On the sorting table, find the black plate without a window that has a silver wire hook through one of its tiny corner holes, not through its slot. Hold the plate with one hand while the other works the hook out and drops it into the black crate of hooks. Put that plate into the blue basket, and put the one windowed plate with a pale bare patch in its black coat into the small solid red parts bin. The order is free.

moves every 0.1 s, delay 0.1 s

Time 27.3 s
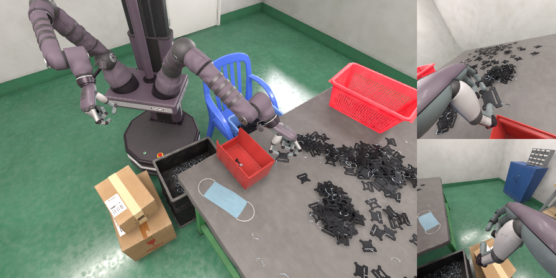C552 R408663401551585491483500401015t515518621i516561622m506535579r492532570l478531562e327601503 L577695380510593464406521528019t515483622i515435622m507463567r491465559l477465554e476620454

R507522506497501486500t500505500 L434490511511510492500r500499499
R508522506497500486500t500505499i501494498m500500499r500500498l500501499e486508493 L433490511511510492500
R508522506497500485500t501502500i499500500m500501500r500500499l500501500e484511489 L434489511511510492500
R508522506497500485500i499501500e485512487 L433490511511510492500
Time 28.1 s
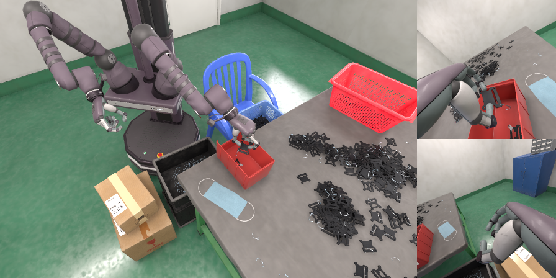C552 R415676404575565487482500402011t516522622i516561623m507535580r491532570l478532563e320606499 L537690387520596483419526553019t515483622i515435623m507462566r491463558l477465552e438611460

R509522506497500486500 L434492510512510491500
R509523506497500486500 L434493510512510491500
R509522505497500486500 L433494510512510491500
R509523505497500486500 L433495510512511491500
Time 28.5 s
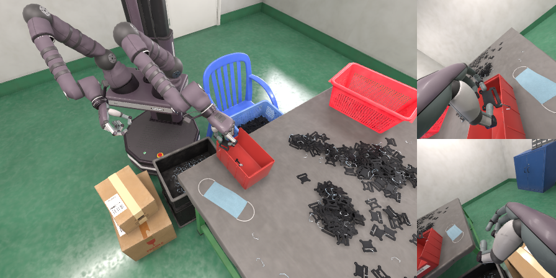C552 R418682405584553485483500402011t516522622i516561623m507535580r491532570l478532563e321607494 L517688390528596492428527564019t515483622i515435623m507462566r491463558l477465552e419612467

R509523505497500486500 L433497510513511491500
R510523505497500485500 L433498510513512490500
R512522505498501485500 L433500510514512490500
R514521504498501486500 L433500509514512490500
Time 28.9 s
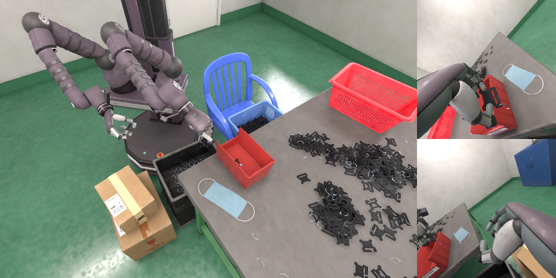C552 R421689406591539484483500401011t516522622i516561623m507535580r491532570l478532563e321612486 L497687394537593500439524576019t515483622i515435623m507462566r491463558l477465552e402616477

R518519504498500486500e500530463 L433500509514512490500
R522517502497500486500e503534461 L433500509513512490500
R529513499497500486500e507535460 L433501510513512491500
R534509497497500487500e513533462 L435501510513511491500
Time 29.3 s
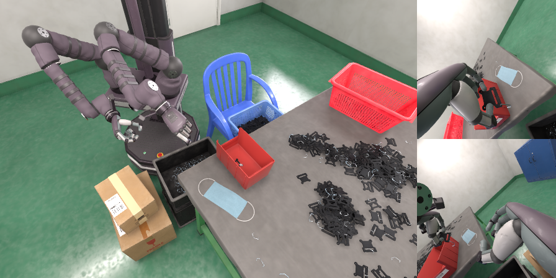C552 R427694407596524483483500402011t516522622i516561623m507535580r491532570l478532563e322620475 L476687396548588508452518586019t515483622i515435623m507462566r491463558l477465552e390622488

R535505496498500489500e517529466 L439501509513511491500
R534502496498500490500e518524472 L445501508511510492500
R527500496499501493500e515519479 L455500507509508493500
R522499498499501495500e512514485 L466500506507506495500t501495499i501505498
